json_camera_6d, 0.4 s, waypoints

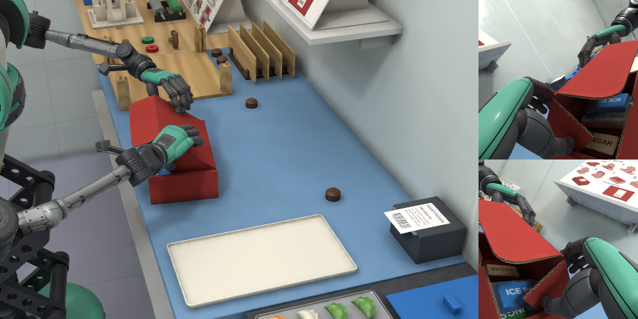R -140 -16 1630, 20 33 92, 44 -87 22, 53, tips 15 13 124, 21 81 125, 4 80 125, -12 81 122, -28 83 109. L -171 -118 1795, 36 93 -3, -59 26 76, 53, tips 15 -12 124, 21 -81 126, 4 -80 125, -13 -81 122, -28 -83 109. Base. Camera 975, -1 -85 -53
{"right": {"position": [-0.140, -0.016, 1.630], "rotation": [-0.877, -0.358, 0.322, 0.436, -0.873, 0.219], "gripper": 0.053, "thumb": [0.015, 0.013, 0.124], "index": [0.021, 0.081, 0.125], "middle": [0.004, 0.080, 0.125], "ring": [-0.012, 0.081, 0.122], "little": [-0.028, 0.083, 0.109]}, "left": {"position": [-0.171, -0.118, 1.795], "rotation": [-0.718, 0.260, -0.646, -0.593, 0.257, 0.763], "gripper": 0.053, "thumb": [0.015, -0.012, 0.124], "index": [0.021, -0.081, 0.126], "middle": [0.004, -0.080, 0.125], "ring": [-0.013, -0.081, 0.122], "little": [-0.028, -0.083, 0.109]}, "base": [0.000, 0.000, 0.000]}

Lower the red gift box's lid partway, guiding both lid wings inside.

{"right": {"position": [-0.142, -0.024, 1.623], "rotation": [-0.851, -0.388, 0.355, 0.487, -0.835, 0.255], "gripper": 0.072, "thumb": [0.016, 0.001, 0.124], "index": [0.021, 0.093, 0.124], "middle": [0.004, 0.091, 0.125], "ring": [-0.012, 0.091, 0.122], "little": [-0.028, 0.092, 0.108]}, "left": {"position": [-0.170, -0.117, 1.795], "rotation": [-0.718, 0.260, -0.646, -0.594, 0.256, 0.763], "gripper": 0.038, "thumb": [0.016, -0.015, 0.124], "index": [0.021, -0.077, 0.125], "middle": [0.004, -0.080, 0.125], "ring": [-0.013, -0.081, 0.122], "little": [-0.028, -0.082, 0.109]}, "base": [0.000, 0.000, 0.000]}
